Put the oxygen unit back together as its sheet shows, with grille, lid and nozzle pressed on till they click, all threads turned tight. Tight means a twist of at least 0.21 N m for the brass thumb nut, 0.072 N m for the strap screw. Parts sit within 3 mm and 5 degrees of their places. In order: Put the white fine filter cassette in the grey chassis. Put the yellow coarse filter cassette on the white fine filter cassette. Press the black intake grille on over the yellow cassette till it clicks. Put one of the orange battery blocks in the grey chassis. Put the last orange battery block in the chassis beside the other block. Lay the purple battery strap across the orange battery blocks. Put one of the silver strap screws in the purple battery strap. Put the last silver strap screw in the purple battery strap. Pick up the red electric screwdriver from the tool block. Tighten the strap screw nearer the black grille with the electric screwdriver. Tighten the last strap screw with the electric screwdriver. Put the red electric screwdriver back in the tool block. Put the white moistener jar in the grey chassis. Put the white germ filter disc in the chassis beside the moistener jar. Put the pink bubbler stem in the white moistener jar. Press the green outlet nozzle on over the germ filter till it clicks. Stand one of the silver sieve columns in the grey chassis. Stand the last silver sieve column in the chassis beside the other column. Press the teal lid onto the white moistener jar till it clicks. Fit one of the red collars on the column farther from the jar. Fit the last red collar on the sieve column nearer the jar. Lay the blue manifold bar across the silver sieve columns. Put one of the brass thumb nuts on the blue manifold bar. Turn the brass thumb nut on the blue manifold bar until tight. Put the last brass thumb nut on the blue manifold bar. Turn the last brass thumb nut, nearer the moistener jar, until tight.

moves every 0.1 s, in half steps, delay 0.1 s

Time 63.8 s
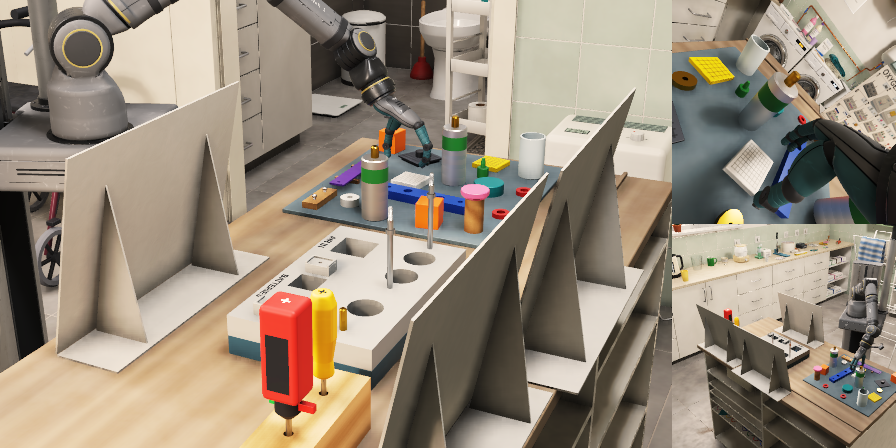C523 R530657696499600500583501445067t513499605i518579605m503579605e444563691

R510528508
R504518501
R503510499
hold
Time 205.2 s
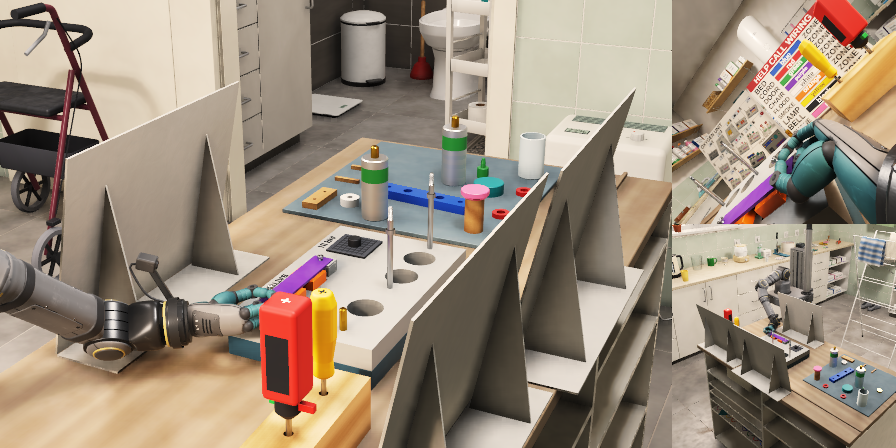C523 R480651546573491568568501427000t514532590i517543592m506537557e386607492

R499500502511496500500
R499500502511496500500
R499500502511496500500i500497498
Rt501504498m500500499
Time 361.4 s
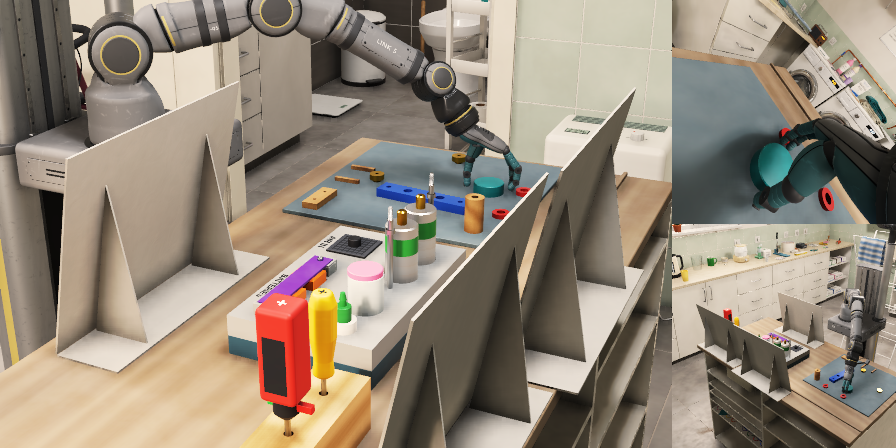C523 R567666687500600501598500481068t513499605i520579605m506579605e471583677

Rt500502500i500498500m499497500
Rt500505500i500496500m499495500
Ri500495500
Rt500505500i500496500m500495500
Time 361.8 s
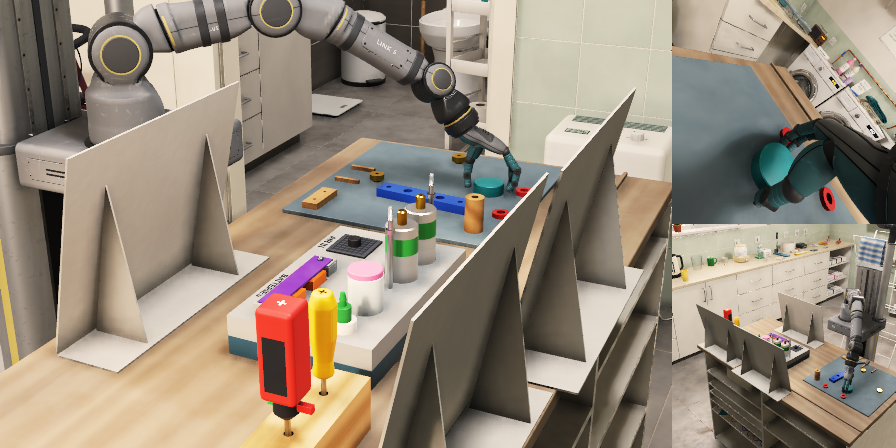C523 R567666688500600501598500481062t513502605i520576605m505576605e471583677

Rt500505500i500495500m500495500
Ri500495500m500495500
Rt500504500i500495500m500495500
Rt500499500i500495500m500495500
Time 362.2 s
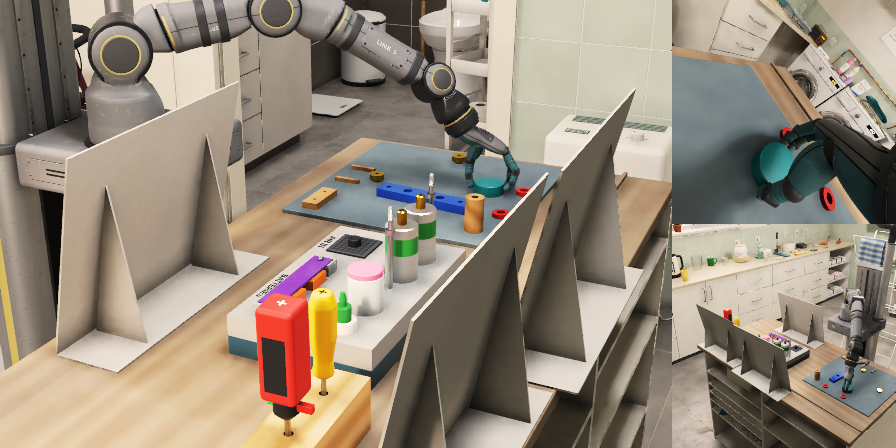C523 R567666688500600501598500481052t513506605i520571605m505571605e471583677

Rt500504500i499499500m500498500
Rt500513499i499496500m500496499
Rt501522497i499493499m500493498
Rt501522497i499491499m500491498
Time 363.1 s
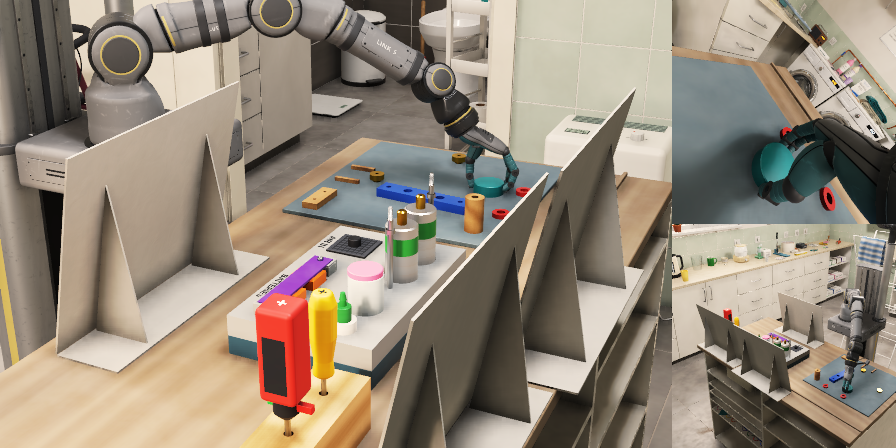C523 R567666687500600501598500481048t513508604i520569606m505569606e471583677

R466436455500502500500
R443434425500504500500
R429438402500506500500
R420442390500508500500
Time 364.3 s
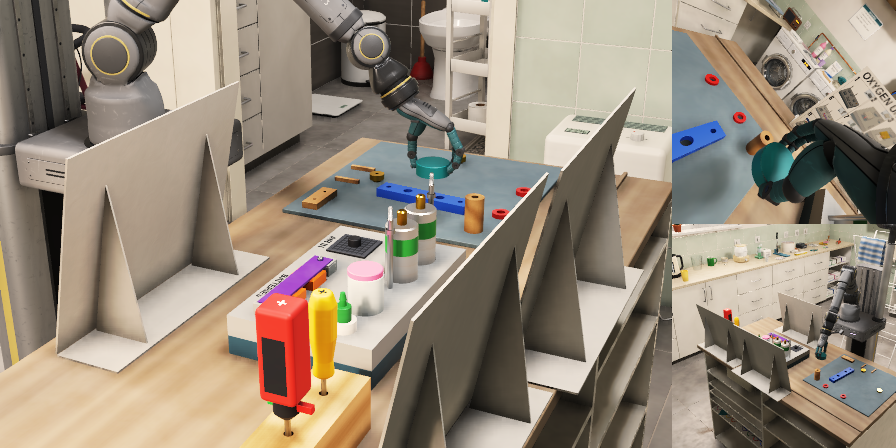C523 R536640642501600501595499469048t513508604i520569606m505569606e450546659

R433452373500516500500
R436452372499518502500
R438454371499518502500
R441454368500520500500
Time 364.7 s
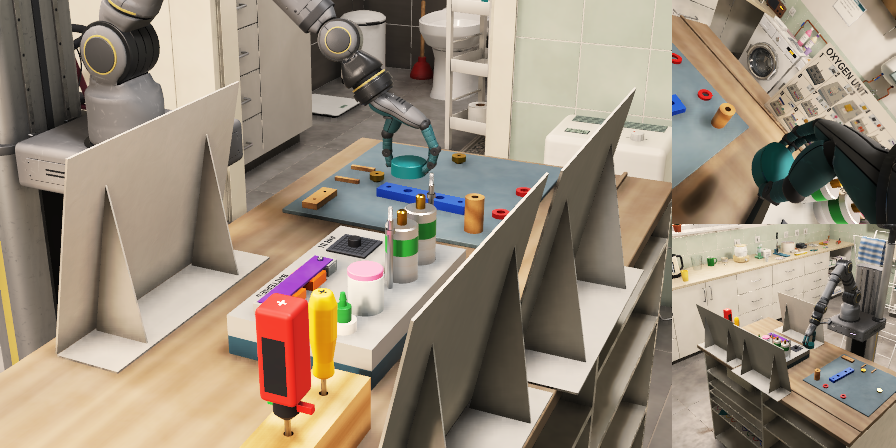C523 R526632621501600501592499460048t513508604i520569606m505569606e440540650

R444454367500520500500
R447456366500522500500
R451458365500524500500
R454460362500526500500e479508460
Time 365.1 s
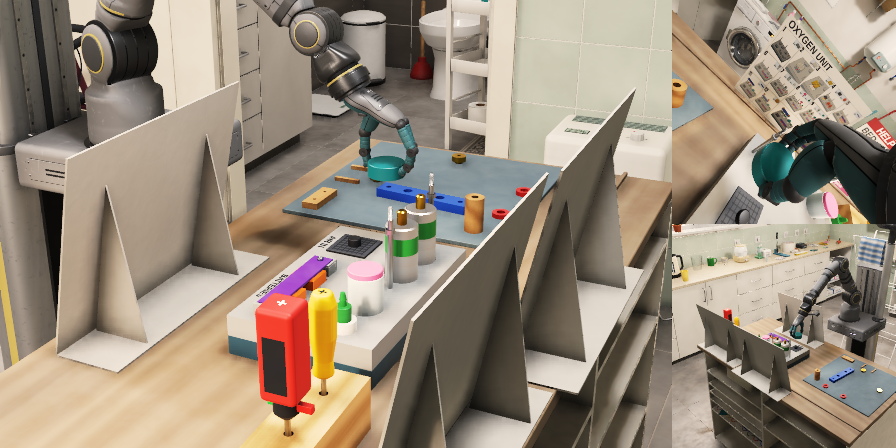C523 R517625600501600501586499449048t513508604i520569606m505569606e433539643

R460462360500530500500e489514457
R465466358500532500500
R472474356500534500500
R479488355498536499500
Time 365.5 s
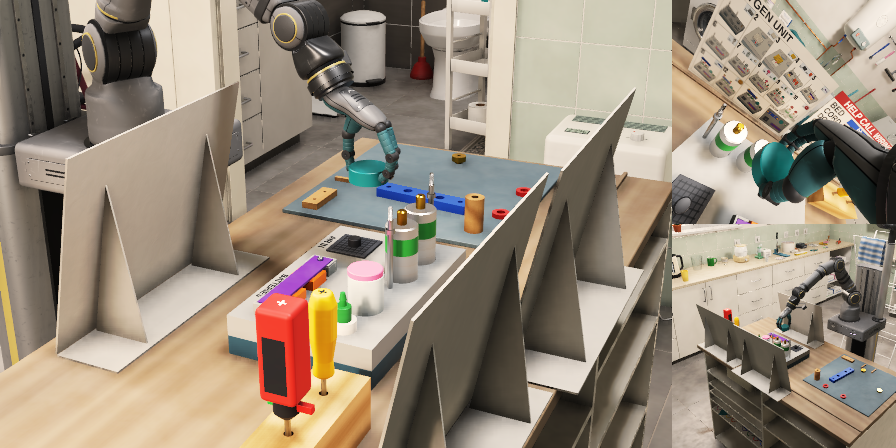C523 R510619577501600501577500436048t513508604i520569606m505569606e431541636

R489514361498538499500
R500542371498538499500
R506570406497530501500
R508586439497522501500
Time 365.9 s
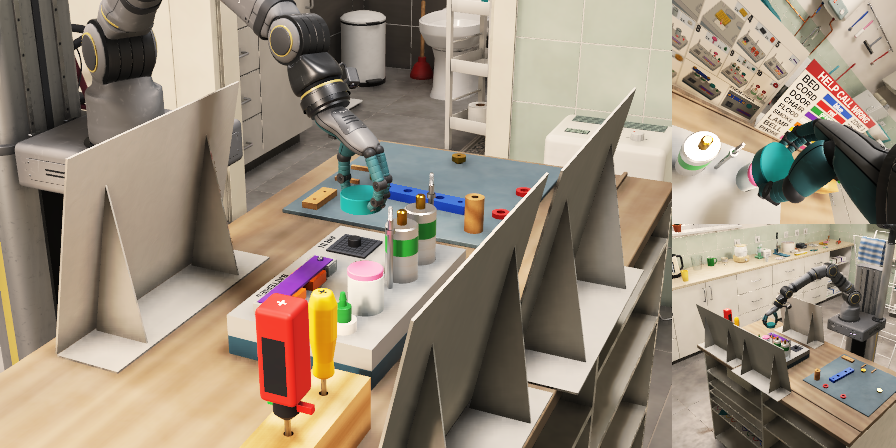C523 R509621555501600501562500421048t513508604i520569606m505569606e436549627

R507578471
R502562488
R501542496
R500526500
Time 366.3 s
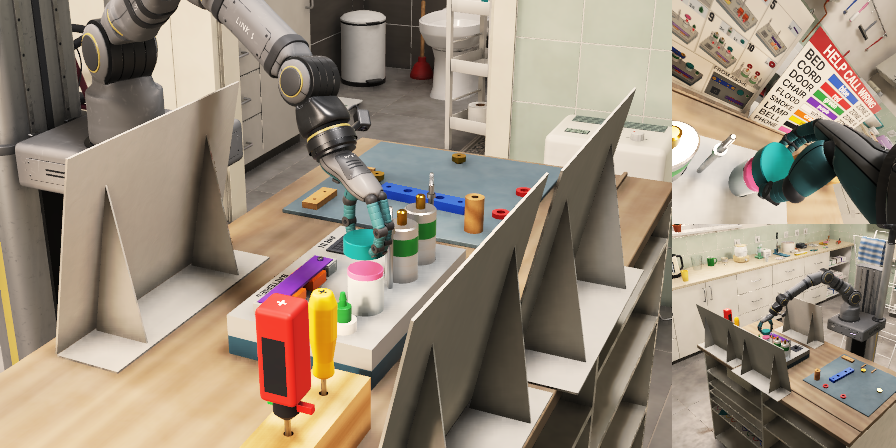C523 R510633549501600500556499417048t513508604i520569606m505569606e442557623

hold
hold
R500502500
hold
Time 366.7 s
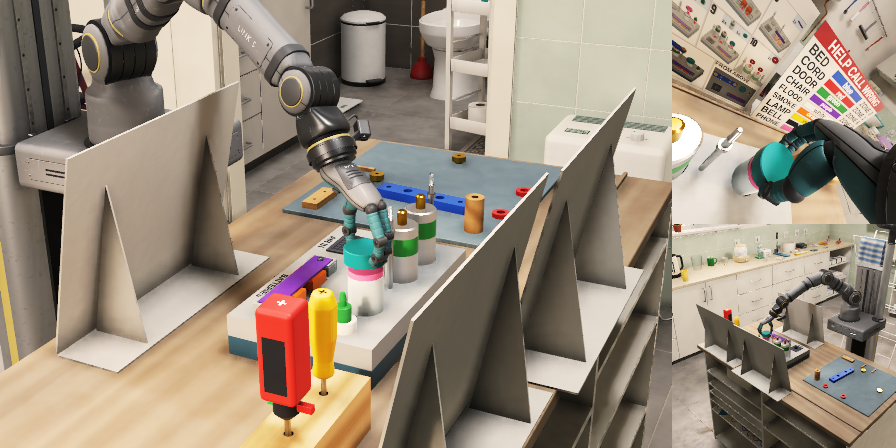C523 R510636549501600500556499417048t513508604i520569606m505569606e443558622

hold
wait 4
R500504500t502522497m500489497
R500510500501500498500
R500514500
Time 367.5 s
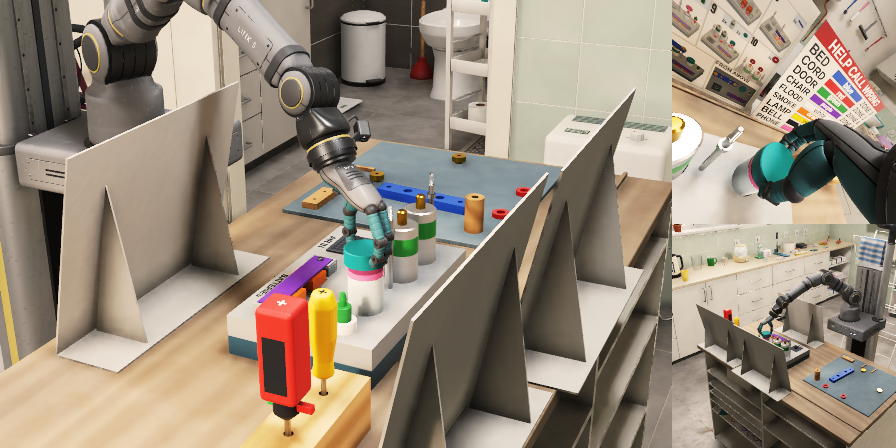C523 R510636549501600500556499417048t513508604i520569606m505569605e443558622

R500514500
R501512498
R501512498
R501514498
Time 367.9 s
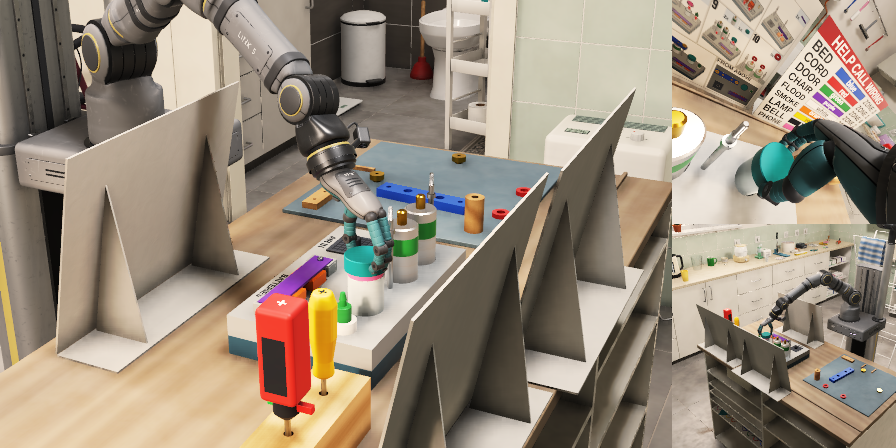C523 R510639549502600500556499417048t513508604i520569606m505568605e443559622

R500516500
R500512500
R499508502
hold
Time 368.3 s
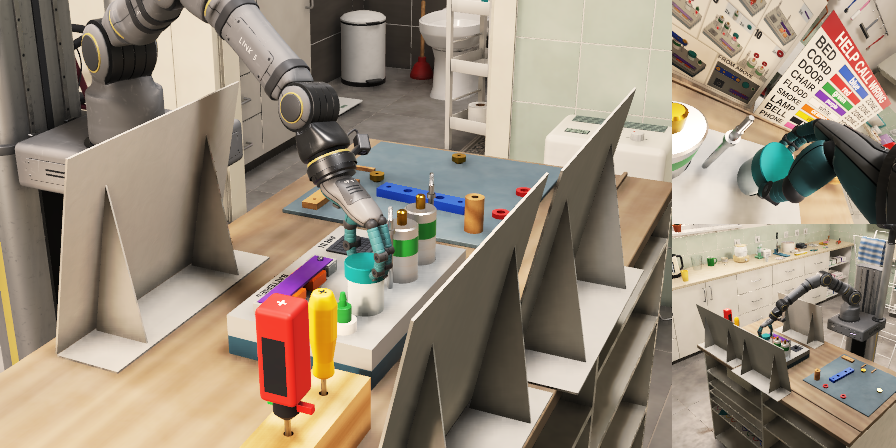C523 R510641549502600500556499417048t513508604i520569606m505568605e444560621

hold
hold
R500504500t502526495i499487498m500487497
R500512500t503535491i499482497m500483495
R500516500t503536490m500482495
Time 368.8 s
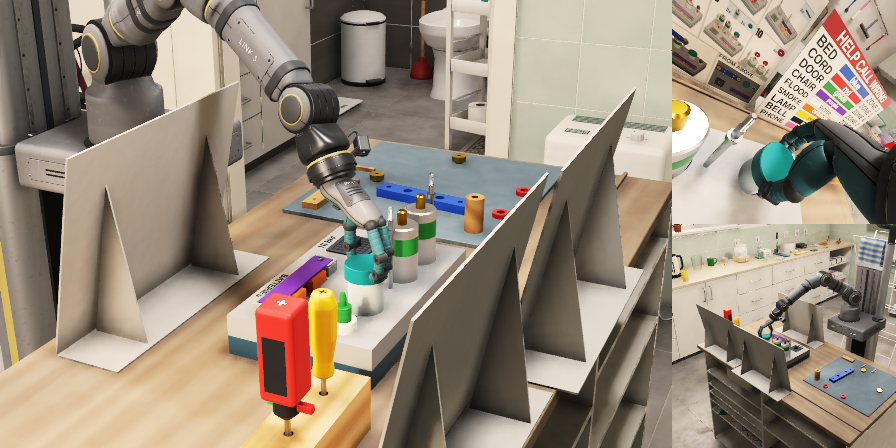C523 R510642549502600500556499417048t513508604i520568605m505568605e444560621

R501518498t503537490i498481497m500481495
R500522500
R500528500
hold
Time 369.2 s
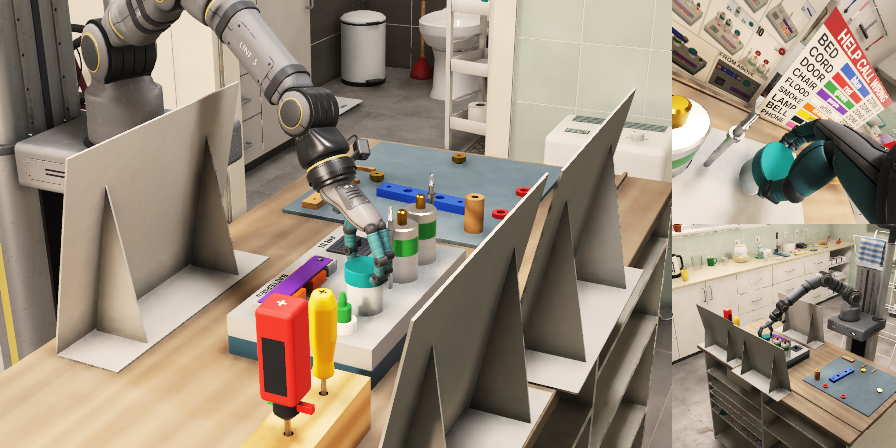C523 R510643549502600499556498417047t513509604i521568605m505568605e445561621

R500526500
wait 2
R500518500
R500510500
R500504500
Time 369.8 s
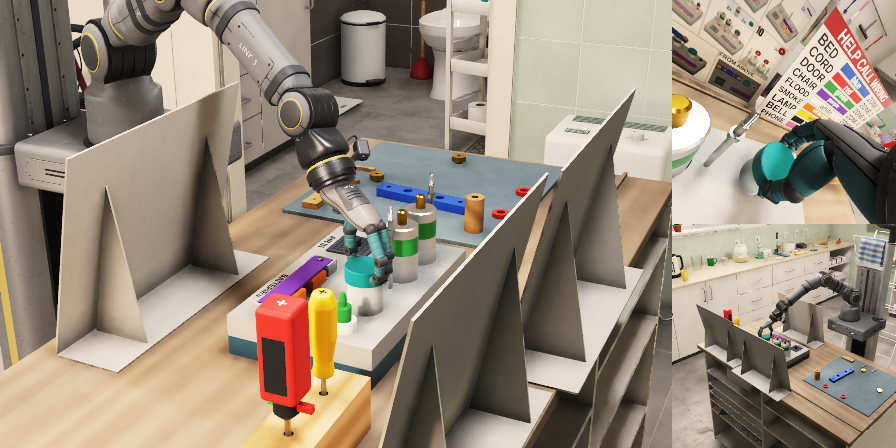C523 R510643549502600499556498417047t513509604i521568605m505568605e445562621

R500498500
R500498500
hold
hold
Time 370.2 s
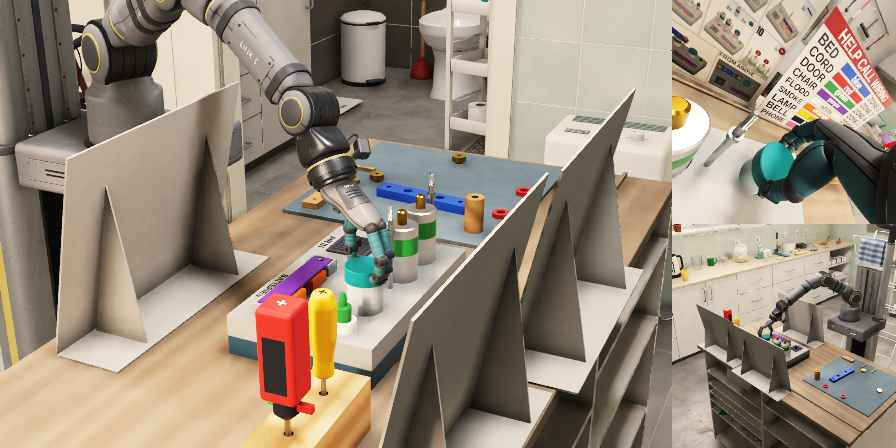C523 R510642549502600500556499417047t513509605i521568606m505568605e444561621

Rt502529494i498486498m499486497
Rt500510499i499495499m500495499
Rt500499500i500501500m500501500
Rt500499500i500501500
Rt500499500i500502500m500502500
Rt500499500i500502500m500502500
Rt500495500i500505500m500506500
Rt500494500i500507500m500507500
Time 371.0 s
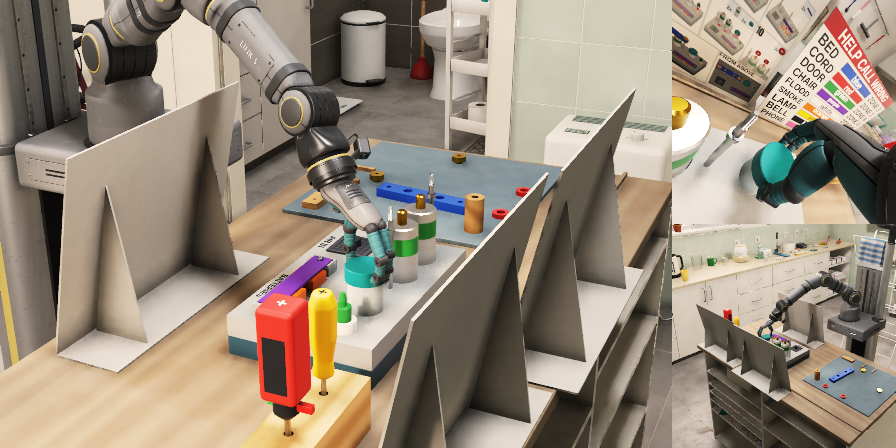C523 R510642549502600500556499417053t513506604i521571605m505571605e444561621

Rt500496500i500504500m500504500
Rt500499500i499501500
R500496500t500503500i499498500m500497500
R500474500t500509500i499492500m500495500
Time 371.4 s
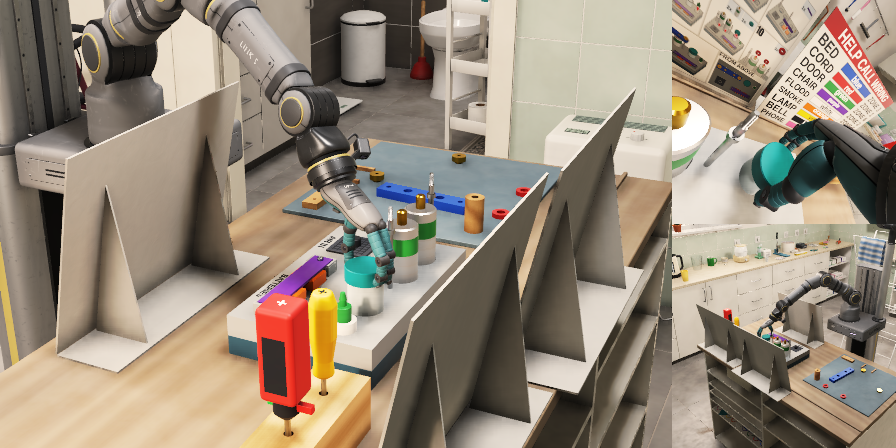C523 R510642549502600500556499417063t513501604i520576605m505576605e444561621

R503452508500498500500t500511500i500494500m500495500
R519438535500490500500t500505500m500495500
R534436567500482500500t500504500i500496500m500495500
R551448597499476502500t500505500i500497500m500497500
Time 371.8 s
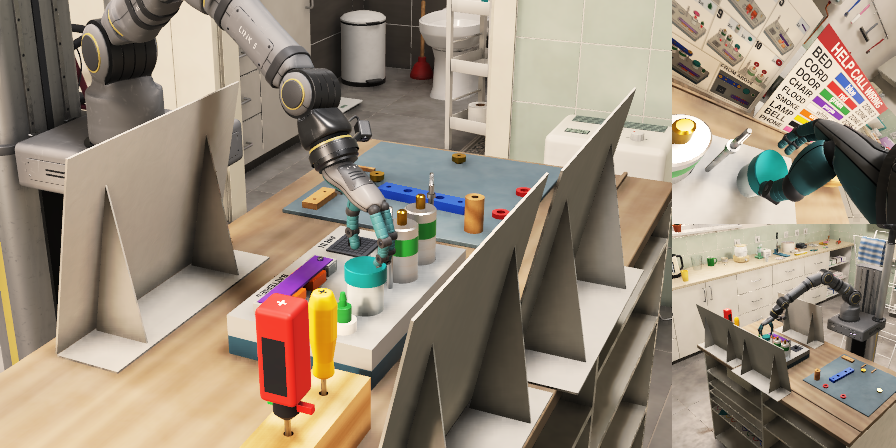C523 R511635552502600500558499419048t513510605i520570605m505570605e443558622

R558460612499472502500t501519497i499490499m500491498
R561472620500470500500t500501500i500499500m500498500
R562478622500468500500
R564482623502468501500
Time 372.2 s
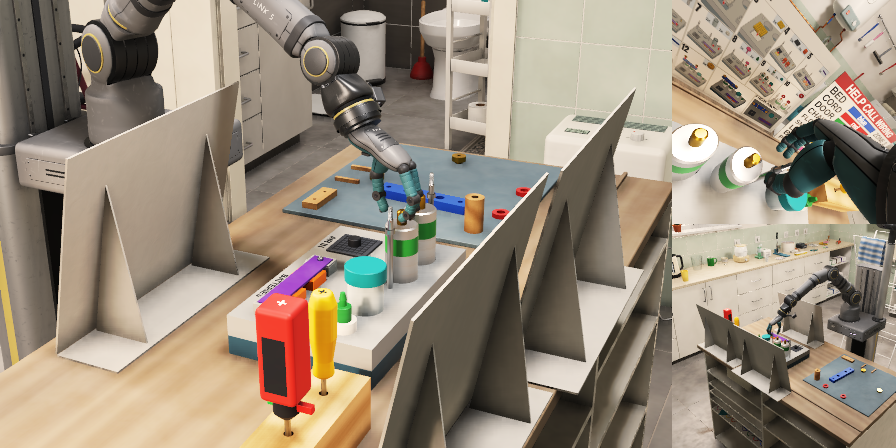C523 R521629570502600499570498429033t513519604i519564605m505565605e443551630

R566486624502468501500
R564490623502468501500
R560492617500470500500
R549494600500474500500
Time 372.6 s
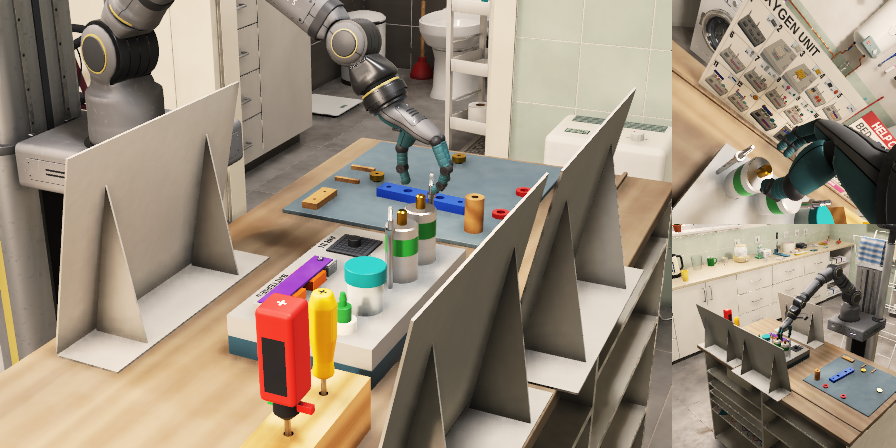C523 R531627590501600500582499443041t513513605i520567605m505566605e444548636

R541494578500480500500
R524496548502486501500
R512498524
hold
